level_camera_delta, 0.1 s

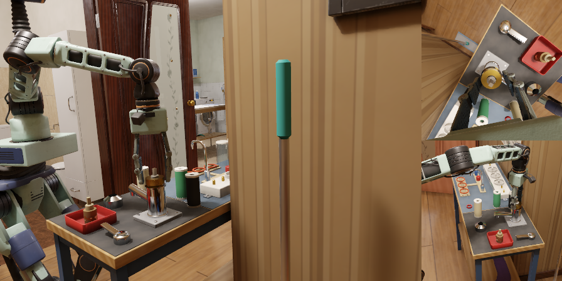R -168 239 865, 1 100 0, -99 1 -12, 60. Camera 365, -1 17 99, 100 5 0

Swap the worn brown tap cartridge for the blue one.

R500500500500497500500
